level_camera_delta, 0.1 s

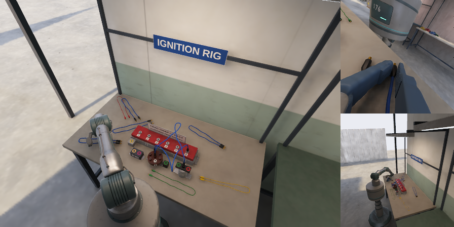R -443 1160 715, 22 37 -90, -96 -8 -27, 12. Base. Camera 1179, 1 71 70, 100 -2 0

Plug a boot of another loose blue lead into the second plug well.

R499495500500500500488
